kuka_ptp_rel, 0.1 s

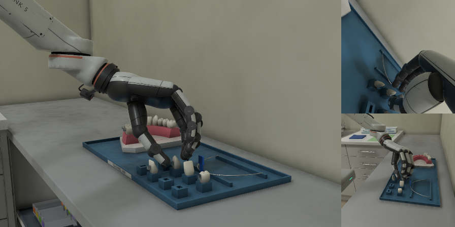R joints -15 0 129 -93 48 68, 590 -34 912, 10 -48 -87, 96 -20 22, 24, tips 21 44 176, 30 89 178, 6 89 178, -18 90 172, -39 93 155. Torso joints 406. Base. Camera 154 -773 1159, 49 85 -19, 86 -51 -2

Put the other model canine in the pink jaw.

PTP_REL {A1 0.04, A2 0.19, A3 0.06, A4 -0.28, A5 -0.08, A6 0.39}
